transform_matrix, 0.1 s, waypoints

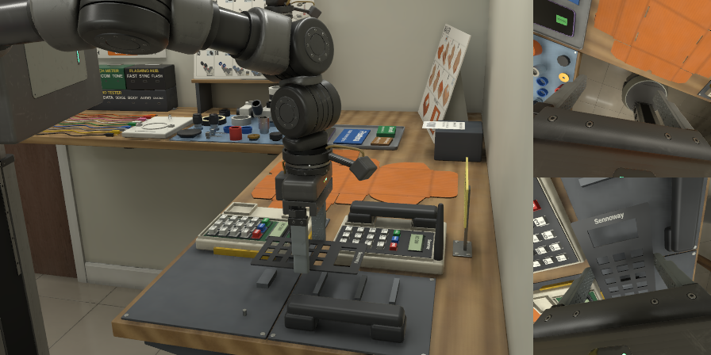R 615 -250 864, 1 -1 -100, -15 -99 0, 97. L 494 395 1029, 0 0 -100, 0 -100 0, 110. Base. Camera 691 -1047 1240, -16 94 -31, 99 15 -5
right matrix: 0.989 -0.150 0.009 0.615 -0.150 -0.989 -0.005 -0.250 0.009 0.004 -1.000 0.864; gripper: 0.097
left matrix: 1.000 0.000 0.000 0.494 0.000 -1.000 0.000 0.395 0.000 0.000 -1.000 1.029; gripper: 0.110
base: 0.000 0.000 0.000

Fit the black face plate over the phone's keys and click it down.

right matrix: 0.990 -0.141 0.000 0.542 -0.141 -0.990 0.001 -0.237 0.000 -0.001 -1.000 0.864; gripper: 0.090
left matrix: 1.000 0.000 0.000 0.495 0.000 -1.000 0.000 0.395 0.000 0.000 -1.000 1.029
base: 0.001 0.000 0.001
